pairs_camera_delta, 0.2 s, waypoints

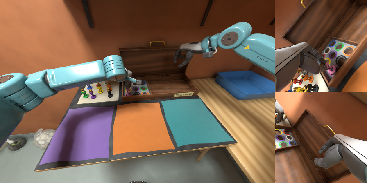R 218 -154 499, -16 53 83, -52 -76 38, 11, tips 15 28 124, 16 65 125, 7 44 74. L -53 -28 526, -2 65 76, -12 75 -65, 6, tips 15 -35 125, 21 -54 125, 5 -59 125. Base. Head -3 43. Camera 426, 0 -73 -68

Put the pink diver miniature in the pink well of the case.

R: position x=+0 y=+0 z=+0 grip=+1 thumb thumb_x=+0 thumb_y=+0 thumb_z=+0 index index_x=+0 index_y=+0 index_z=+0 middle middle_x=+0 middle_y=+0 middle_z=-1 | L: position x=+1 y=+2 z=+1 rotation rx=+1.5 ry=-1.5 rz=+1.7 grip=-6 thumb thumb_x=+0 thumb_y=-6 thumb_z=-2 index index_x=+0 index_y=+4 index_z=-1 middle middle_x=+0 middle_y=+5 middle_z=-2 | base forward=+0 left=+0 turn_left=+0.0 | head pan=+0.0 tilt=-0.1
